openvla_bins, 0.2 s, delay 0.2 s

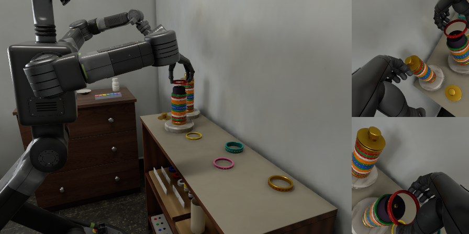R 19 -170 1168, 1 94 33, 89 -16 43, 65, tips 14 6 124, 21 88 125, 4 86 125, -12 81 122, -28 83 109. L -101 -320 1331, 1 94 33, -98 -5 18, 67, tips 15 -6 124, 21 -88 125, 4 -88 125, -13 -88 121, -27 -90 108. Base. Camera 475, -1 -94 -34

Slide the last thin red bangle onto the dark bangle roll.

128 128 128 128 128 128 134 128 128 128 128 128 128 128 128 128 128 128 128 128 128 128 128 128 128 128 128 128 179 128 128 128 128 128 128 128 128 128 128 128 128 128 128 128 128 128 128
